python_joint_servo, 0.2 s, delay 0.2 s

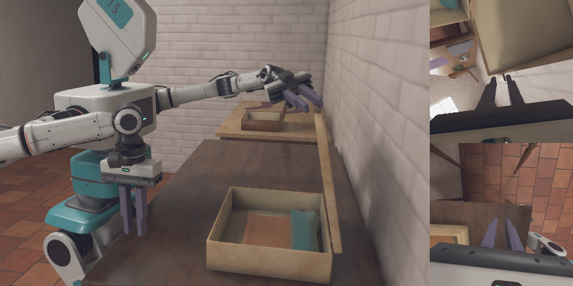R joints 118 77 -104 113 -79 99 121, 380 -380 976, 0 0 -100, -100 -9 0, 22. L joints 102 23 -86 67 -66 24 144, 710 -50 1233, 60 -78 -18, 78 53 32, 27. Torso joints 320. Base. Camera 858 -1065 1416, -37 89 -28, 92 38 0
right.servo_j([2.059, 1.350, -1.819, 1.978, -1.381, 1.733, 2.111])
right.gripper.move(0.022)
left.servo_j([1.788, 0.405, -1.496, 1.176, -1.152, 0.418, 2.519])
left.gripper.move(0.027)
torso.move(0.320)
base.move(0.000, 0.000, 0.000)

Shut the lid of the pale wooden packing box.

left.servo_j([1.735, 0.568, -1.511, 1.540, -1.244, 0.298, 2.386])
